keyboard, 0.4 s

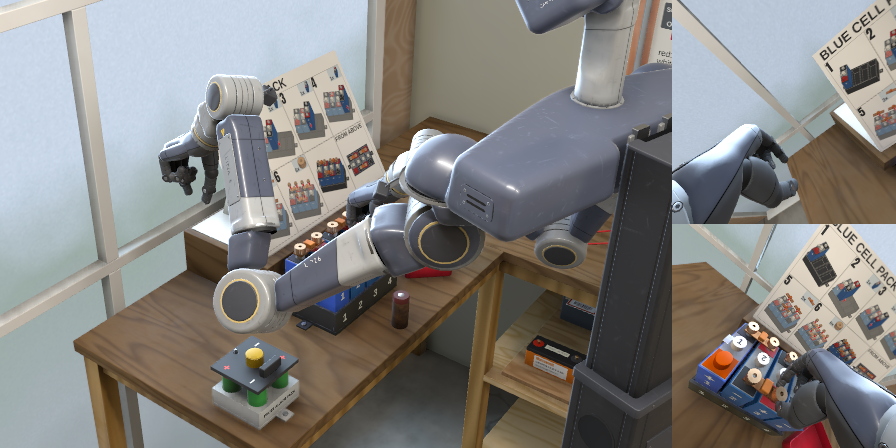R 67 940 1489, 0 100 0, -80 0 60, 5, tips 10 33 124, 21 60 125, 7 45 70, -10 42 62, -21 41 56. L -223 762 1343, 0 100 0, 78 0 -62, 14, tips 15 -26 125, 15 -67 125, 6 -44 74, -10 -40 66, -22 -39 59. Base. Camera 1085, 1 52 85, 100 -1 0

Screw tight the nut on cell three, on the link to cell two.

R> z3 thumb -2 -15 4 index -4 15 5
